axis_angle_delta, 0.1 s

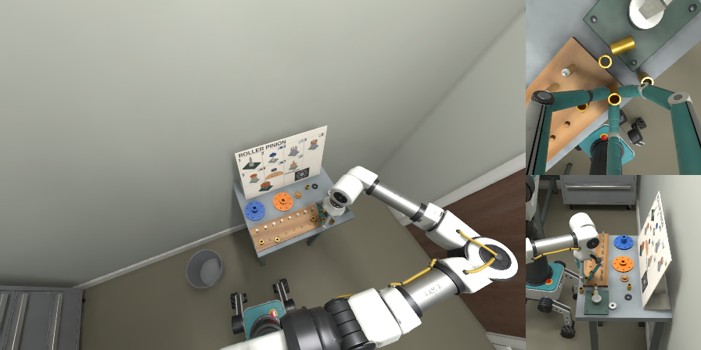R 414 -359 847, 0 0 -100, -92 -39 0, 12, tips 0 -11 199, 11 6 200, -11 7 199. Base. Camera 194 -26 1723, 50 -12 -86, -24 -97 -1

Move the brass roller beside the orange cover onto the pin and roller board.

position: 0.0 0.0 -0.5; gripper: 0.0; thumb: 0.0 0.9 -0.3; index: -1.4 -0.8 -0.6; middle: 1.3 -0.6 -0.5
base: 0.0 0.0 0.0
